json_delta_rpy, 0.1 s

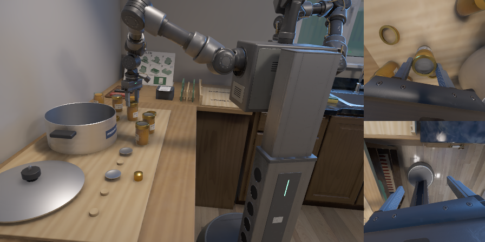R 353 -160 336, 0 0 -100, 0 -100 0, 110. L 326 621 112, 1 0 -100, -77 64 -1, 58. Base. Camera -896 619 508, 91 -20 -37, -19 -98 7

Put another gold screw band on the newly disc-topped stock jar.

{"left": {"position": {"x": 0.1, "y": 0.4, "z": -1.9}, "rotation": {"roll": -0.2, "pitch": 0.0, "yaw": -7.0}, "grip": 0.41}}
